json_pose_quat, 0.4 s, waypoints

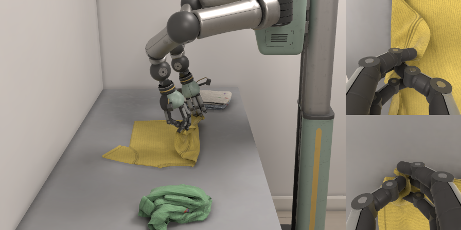R 354 -116 64, -34 -3 -94, -10 99 0, 1, tips 0 -5 143, 23 1 144, 0 14 148, -23 1 144. L 399 195 112, -30 -6 -95, 95 -2 -30, 0, tips 0 -3 140, 23 8 141, 0 -16 149, -23 8 140. Base. Camera 200 1886 763, 13 -93 -33, -99 -13 -3
{"right": {"position": [0.354, -0.116, 0.064], "rotation": [0.175, 0.051, -0.983, 0.007], "gripper": 0.001, "thumb": [0.000, -0.005, 0.143], "index": [0.023, 0.001, 0.144], "middle": [0.000, 0.014, 0.148], "ring": [-0.023, 0.001, 0.144]}, "left": {"position": [0.399, 0.195, 0.112], "rotation": [0.085, -0.701, -0.696, 0.131], "gripper": 0.000, "thumb": [0.000, -0.003, 0.140], "index": [0.023, 0.008, 0.141], "middle": [0.000, -0.016, 0.149], "ring": [-0.023, 0.008, 0.140]}, "base": [0.000, 0.000, 0.000]}

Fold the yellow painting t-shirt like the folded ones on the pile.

{"right": {"position": [0.321, -0.120, 0.058], "rotation": [0.123, 0.051, -0.991, 0.002], "gripper": 0.000, "thumb": [0.000, 0.004, 0.139], "middle": [0.000, 0.002, 0.144]}, "left": {"position": [0.369, 0.194, 0.123], "rotation": [0.075, -0.670, -0.731, 0.105], "thumb": [0.000, -0.016, 0.130], "middle": [0.000, 0.009, 0.139], "ring": [-0.023, 0.007, 0.140]}}
